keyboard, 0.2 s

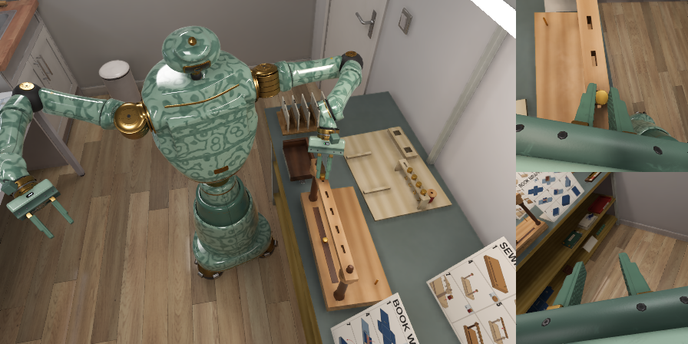R -562 780 447, 63 53 -57, -67 0 -74, 46. L 171 892 683, -11 79 -61, -98 1 19, 17. Base. Camera 1173, -3 79 62, 100 4 0

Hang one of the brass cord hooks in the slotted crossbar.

L> f8 k1 z13
